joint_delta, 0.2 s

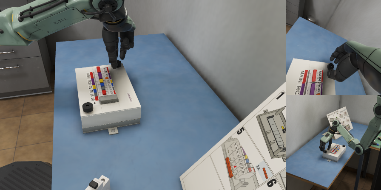R joints 70 13 102 39 -108 -73, 347 -368 93, 0 0 -100, 95 31 0, 38, tips 19 28 148, 32 84 150, 8 85 149, -13 49 75. Torso joints 741. Base. Camera -196 -732 451, 71 35 -61, 46 -89 3

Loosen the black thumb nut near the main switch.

R498455562464574627499t500500500i500500500m500500501r500500504 B500500500
